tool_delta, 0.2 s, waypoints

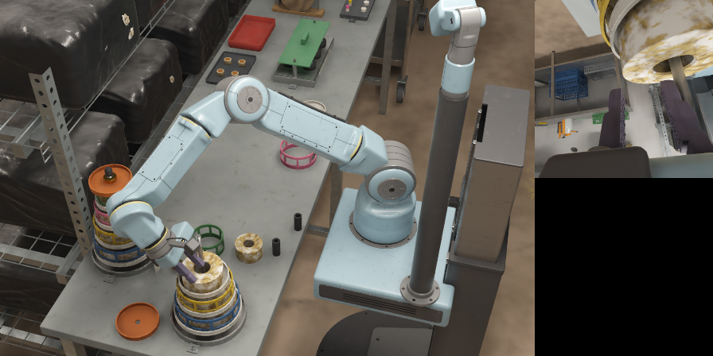R -193 1185 996, 56 81 -16, 30 -1 96, 33. Base. Camera 1382, -2 68 74, 100 3 0

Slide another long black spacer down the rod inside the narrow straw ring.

R465498488499500498498 B500500500
